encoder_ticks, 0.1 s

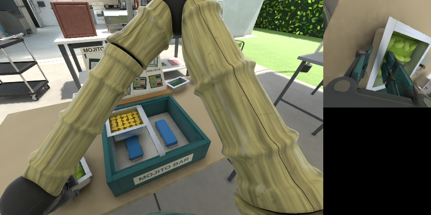R joints 128 -9 76 131 77 59 24, 351 279 39, 39 25 -89, 74 49 46, 33. Torso joints 454. Base. Head -8 39. Camera 135 -12 537, 77 -11 -63, -14 -99 0
3506,1941,2909,3539,2928,2717,2322,33,454,0,0,2048,1957,2492

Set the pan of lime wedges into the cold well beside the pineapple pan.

3506,1941,2909,3539,2928,2717,2322,0,454,0,0,2048,1958,2492
